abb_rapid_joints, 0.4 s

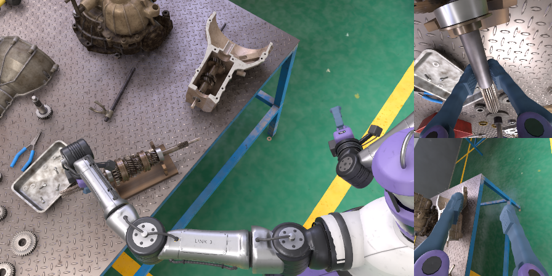R joints 137 -13 -112 120 -106 91 -156, 401 25 1069, 89 -18 -42, -45 -39 -80, 60. L joints 75 81 -80 51 82 -82 81, 381 794 902, -3 16 -99, -94 -34 -3, 14. Torso joints 214. Camera -148 455 2168, 45 -4 -89, -14 -99 -3
T_ROB_R: MoveAbsJ [137.0,-13.3,-112.1,120.1,-106.5,90.7,-155.8], vmax, fine, tool0;
T_ROB_R: g_MoveTo 60.5;
T_ROB_L: MoveAbsJ [75.2,81.1,-79.6,51.4,82.2,-82.0,81.1], vmax, fine, tool0;
T_ROB_L: g_MoveTo 14.4;
Set_torso [213.8];

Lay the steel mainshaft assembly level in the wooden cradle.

T_ROB_R: MoveAbsJ [137.0,-13.2,-112.2,120.4,-106.6,90.8,-155.4], vmax, fine, tool0;
T_ROB_L: MoveAbsJ [74.0,79.0,-83.6,43.3,92.6,-78.2,74.8], vmax, fine, tool0;
T_ROB_L: g_MoveTo 0.1;
Set_torso [214.9];
